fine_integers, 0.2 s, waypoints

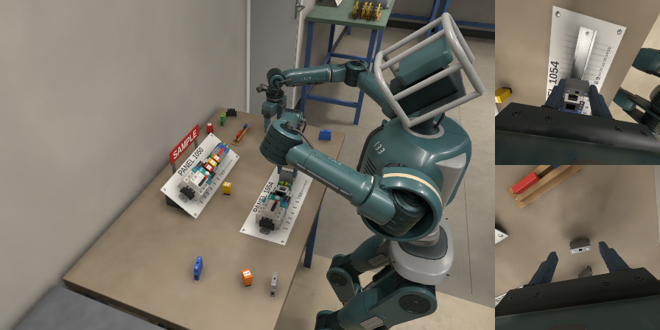R 534 -336 83, 0 -2 -100, -25 -97 2, 78. L 393 -68 84, 0 1 -100, -100 0 0, 43. Base. Camera 137 962 915, 29 -74 -61, -93 -37 1
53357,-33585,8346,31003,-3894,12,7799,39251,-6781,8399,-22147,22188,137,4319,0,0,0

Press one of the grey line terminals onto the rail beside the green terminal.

53337,-33518,8363,30993,-4071,27,7799,39296,-6725,7975,-22138,22203,90,3230,-51,2,-2
